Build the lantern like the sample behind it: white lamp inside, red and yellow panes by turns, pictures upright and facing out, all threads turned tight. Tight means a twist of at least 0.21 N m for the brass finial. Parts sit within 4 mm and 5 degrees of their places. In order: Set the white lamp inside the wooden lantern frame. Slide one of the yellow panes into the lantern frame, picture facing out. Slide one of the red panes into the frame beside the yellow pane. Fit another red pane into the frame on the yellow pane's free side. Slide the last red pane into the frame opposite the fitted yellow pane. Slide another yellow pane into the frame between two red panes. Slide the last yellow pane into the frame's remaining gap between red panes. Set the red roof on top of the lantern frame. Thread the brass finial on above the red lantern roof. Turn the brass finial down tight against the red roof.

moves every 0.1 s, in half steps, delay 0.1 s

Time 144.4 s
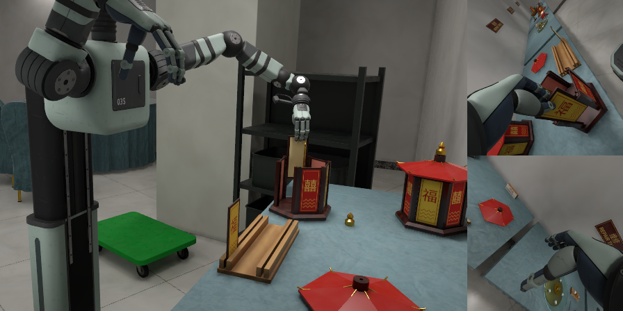C513 R469506412499600500593501463081t513490603i518589604m503590605r489590602e433442480 L557563602501600494500506600000t512467605i517455605m503455605r490458602e496486621

L496562499
L496546499
L496532499t499493497i500506498r500501499
L496514499t500498499i500502499m500501500r500501500
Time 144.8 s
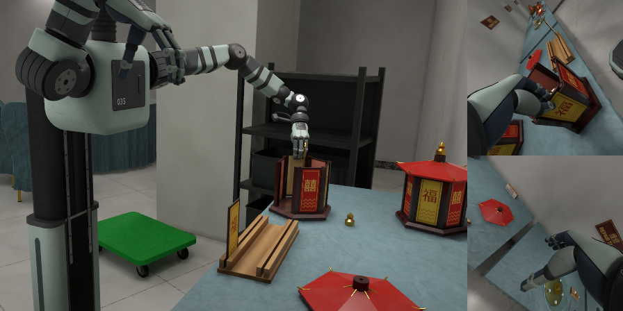C513 R469506412499600500593500463081t513490603i518589604m503590605r489590602e433442480 L557577602501600494500506600000t512467605i517454605m503455605r490458602e499496621

Lt500501500i500499500m500499500r500499500
hold
L496500500i500499500m500498500r500499500
Lt500501500i500499500r500498500
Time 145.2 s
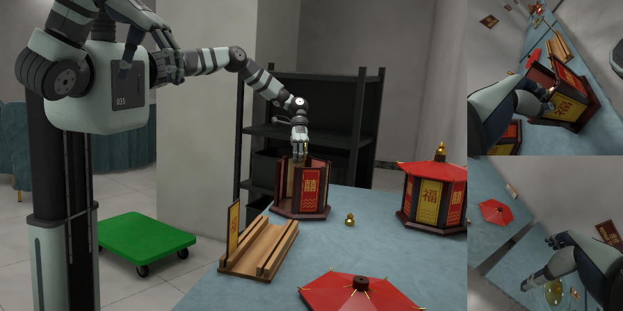C513 R469506412499600500593500463081t513490603i518589604m503590605r489590602e433442480 L557579602501600494500506600002t512469605i518453605m503455605r489457602e500497621

Lt500503500i500497500m500497500r500497500
Lt500506500i500493500m500493500r500493500
Lt500507500i500492500m500492500r500489500
Li500495500r500492500
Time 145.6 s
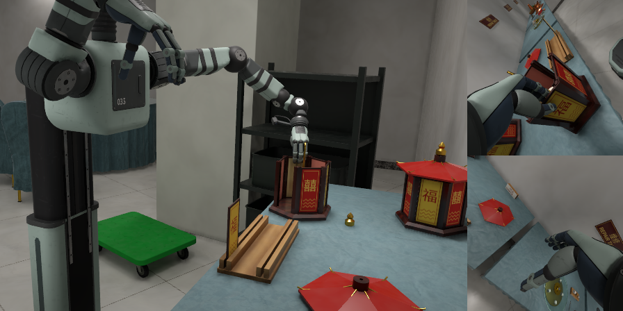C513 R469506412499600500593501463081t513490603i518589604m503590605r489590602e433442480 L557580602501600494500506600009t512472605i518450605m503451605r489453602e500497621

Lr500495500
Lr500498500
hold
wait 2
Le495498507
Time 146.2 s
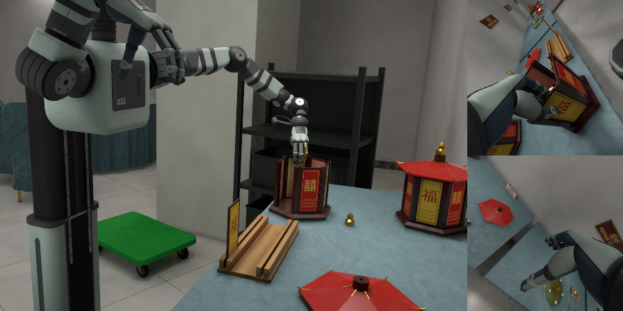C513 R469506412499600500593500463081t513490603i518589604m503590605r489590602e433442480 L557580602501600494500506600019t512477605i518445605m503445605r489445602e500497621

hold
Le492498510
hold
Le495504509
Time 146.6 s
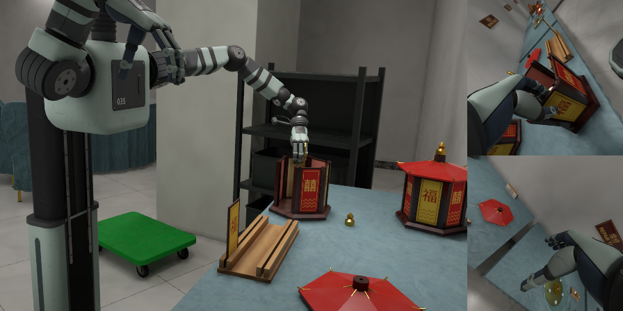C513 R469506412499600500593500463081t513490603i518589604m503590605r489590602e433442480 L557580602501600494500506600019t512477605i518445605m503445605r489444602e498497623

hold
Le495508509
hold
Le500516504
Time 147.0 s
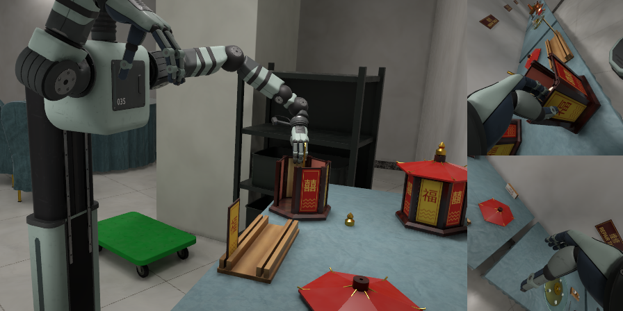C513 R469506412499600500593501463081t513490603i518589604m503590605r489590602e433442480 L557580602501600494500506600019t512477605i518445605m503445605r489444602e497497625

L498492499
L494468498
L493440491502498501500
L486414475502492501500
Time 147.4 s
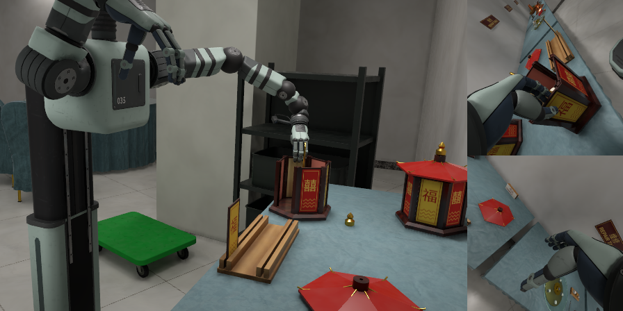C513 R469506412499600500593500463081t513490603i518589604m503590605r489590602e433441480 L557577602501600494500506600019t512477605i518445605m503445605r489444602e496497626

L476400455502486501500e462454527
L461416428500478500500
L452442405500472500500
L448472393500470500500
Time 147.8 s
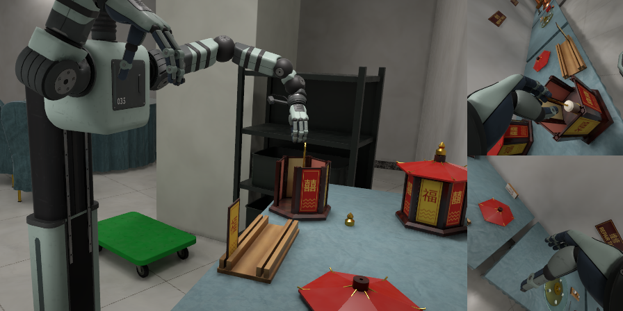C513 R469506411499600500593501463081t513490603i518589604m503590605r489590602e433442480 L552559592501600494489506599019t512477605i518445605m503445605r489444602e488489632

L446492386500468500500
L447502384500466500500
L445506384500466500500
L444510381500466500500
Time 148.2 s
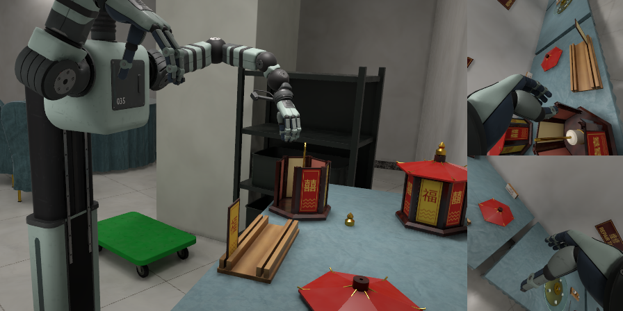C513 R469506412499600500593500463081t513490603i518589604m503590605r489590602e433442480 L542556568502600496465505594019t512477605i518445605m503445605r489444602e483490636

L443510383498466499500
L443510383498466499500
L443510383498466499500e561448386
L445510384500466500500e559448358
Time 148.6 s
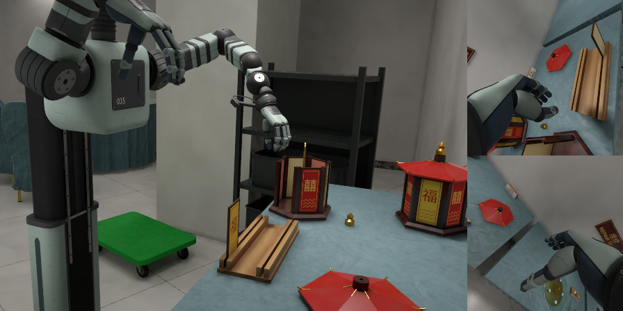C513 R469506412499600500593500463081t513490603i518589604m503590605r489590602e433442480 L530558543504600497443505582019t512477605i518445605m503445605r489444602e492481624

L444510386500466500500
L444510386498466499500
L443510383497466501500
L443510383499466502500
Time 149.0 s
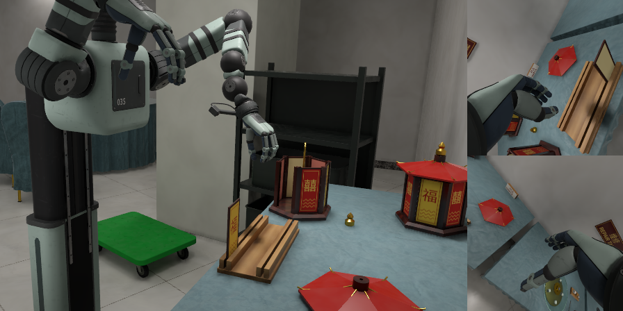C513 R469506411499600500593501463081t513490603i518589604m503590605r489590602e433442480 L519561517505600498424505565019t512477605i518445605m503445605r489444602e502470587

L445512388500466500500e458504318
L447524395498468499500e454530340
L455536409498472499500e462552371
L469546440500480500500e475556412
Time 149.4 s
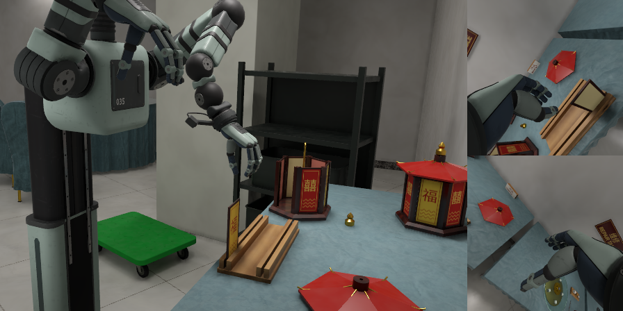C513 R468506411500600500593500463081t513490603i518589604m503590605r489590602e433442480 L508564492505600499410505544019t512477605i518445605m503445605r489444602e494470548

L483548472500490500500
L494530493
L497510501
hold
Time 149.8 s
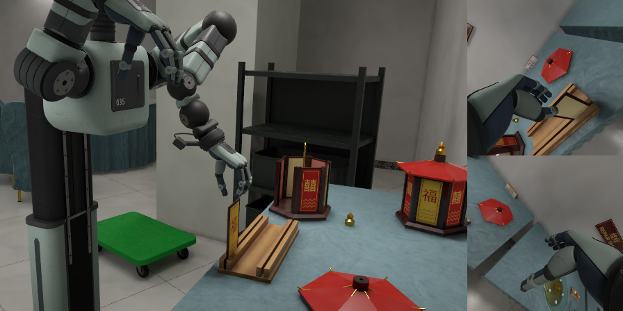C513 R469506411499600500593501463081t513490603i518589604m503590605r489590602e433442480 L503573483505600500407505535019t512477605i518445605m503445605r489444602e490479534

hold
hold
hold
hold
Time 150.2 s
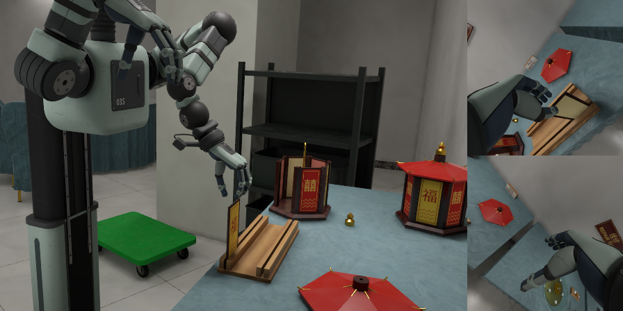C513 R468506411499600500593500463081t513490603i518589604m503590605r489590602e433442480 L503573483505600499407505536019t512477605i518445605m503445605r489444602e490479534

hold
L500498506
L501500509
L502500507
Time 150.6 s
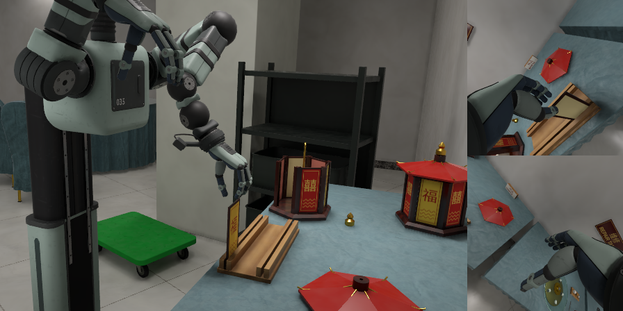C513 R469506411499600500593500463081t513490603i518589604m503590605r489590602e433442480 L503573483505600499407505536019t512477605i518445605m503445605r489444602e490479534

hold
hold
hold
L504512500497498501500t501496500i500503500m500503500r500504500
L507528498t501494500i500505500m500505500r500506500
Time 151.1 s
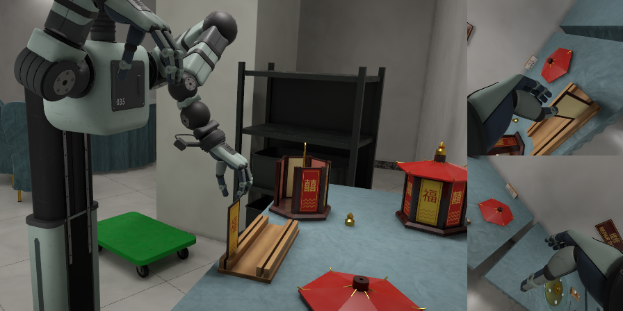C513 R469506411499600500593500463081t513490603i518589604m503590605r489590602e433442480 L504573484505600499407505536019t512477605i518445605m503445605r489444602e490479535

L504532500497498501500i500505500m500505500
L502528501t500499500i500501500m500501500r500504500
L499516502t500494498i500503499m500502499
L497504501t500499500i500502500m500502500
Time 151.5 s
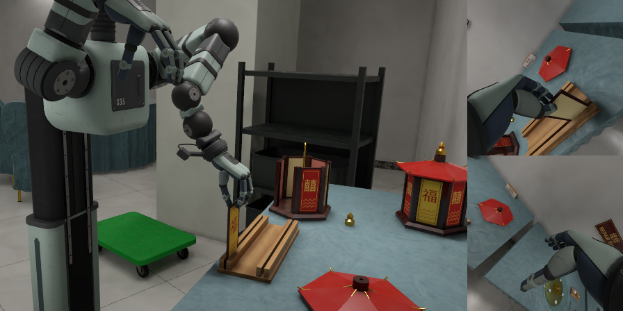C513 R469506411499600500593501463081t513490603i518589604m503590605r489590602e433442480 L505580483504600498406505534009t513472605i518449605m503450605r489450602e491484533

Lt500498500m500501500
Lt500495499i500503499m500501500r500504500
Lt500499500i500502500m500502500
Lt500497500i500504500m500505500r500506500
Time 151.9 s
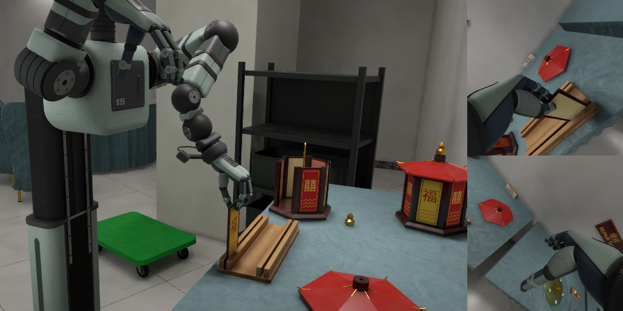C513 R468506411499600500593500463081t513490603i518589604m503590605r489590602e433442480 L505580483504600498406505534004t513468604i518452605m503451605r489452603e491484533

Lt500502500i500499500r500501499
Lt500502500i500498500m500505500
Lt500496499i500502500m501500500r500502499
Lt501490497i500505499m501500499r500501500
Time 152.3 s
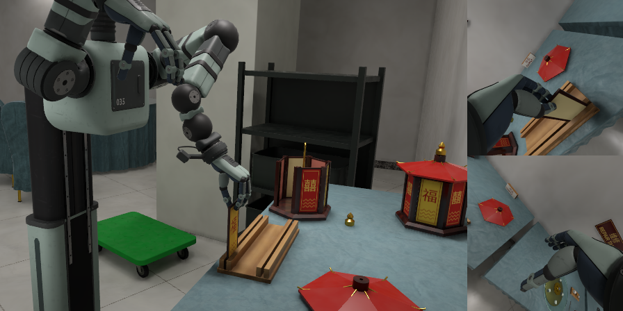C513 R469506411499600500593500463081t513490603i518589604m503590605r489590602e433442480 L505580483504600498406505534003t513470604i518453605m503455606r489455602e491484533

Lt501486496i499508498m500501499
Lt501489496m500503498r501503499
hold
hold
L499474504
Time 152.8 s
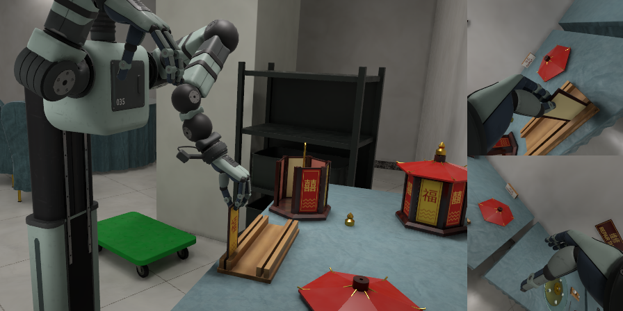C513 R469506411499600500593500463081t513490603i518589604m503590605r489590602e433442480 L505580483504600498406505534000t513467604i517455605m503455605r489455602e491484533

L500446506500502500500
L508418520500512500500
L515402540500524500500
L527414565500542500500e541440637
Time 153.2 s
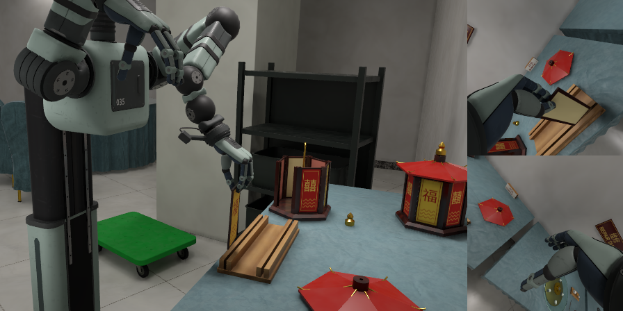C513 R469506411499600500593501463081t513490603i518589604m503590605r489590602e433442480 L506567485504600498409505540000t513467604i517454606m503455605r490457602e492476539

L539434591503558499500
L546452606503568499500e530474701
L546462611503574499500e498478695
L546464611501576498500e477494677
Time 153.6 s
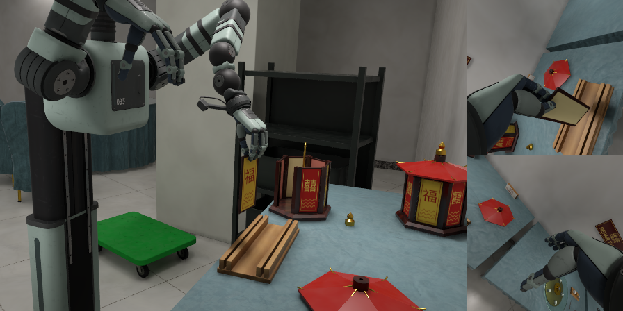C513 R469506411499600500593501463081t513490603i518589604m503590605r489590602e433442480 L515554505503600498435504576000t513467604i517454606m503455605r490457602e499465575

L545460608499578497500
L546460611499580497500
L548464612501580496500
L550464612501578496500
